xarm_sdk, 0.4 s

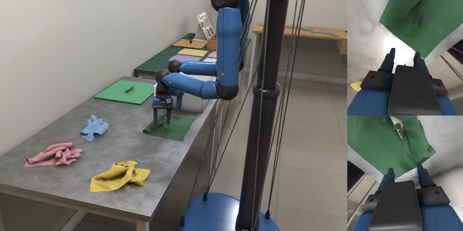R 356 -95 875, 0 0 -100, 91 -41 0, 63. L 347 144 887, 0 0 -100, -92 -40 0, 52. Base. Camera -140 1739 1612, 24 -89 -38, -96 -27 4
right.set_servo_cartesian([355.9, -94.7, 875.2, -180.0, 0.1, 65.8])
right.set_gripper_position(568)
left.set_servo_cartesian([346.7, 143.6, 887.0, -179.8, 0.0, -66.2])
left.set_gripper_position(470)
base.move(0.0, 0.0, 0.0)

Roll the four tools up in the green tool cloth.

right.set_servo_cartesian([321.8, -101.3, 872.9, -180.1, 0.0, 49.2])
right.set_gripper_position(505)
left.set_servo_cartesian([312.8, 141.7, 880.8, -179.8, 0.1, -49.8])
left.set_gripper_position(433)
